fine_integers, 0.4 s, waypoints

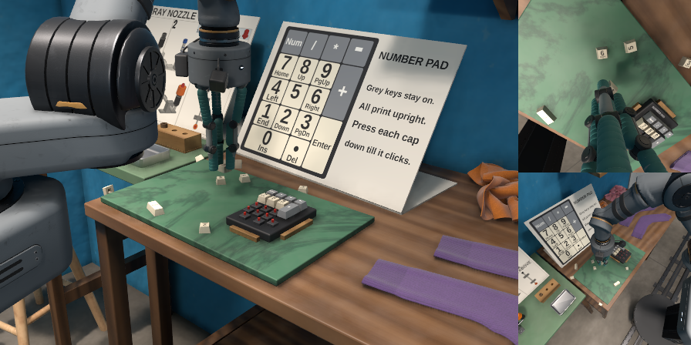R 546 -23 854, 0 1 -100, 95 -32 0, 17. Camera -237 -482 1197, 83 41 -37, 44 -90 1
54602,-2339,85380,-25427,-18337,-69,1733

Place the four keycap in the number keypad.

49440,-10026,85364,-24927,-19076,22,1360
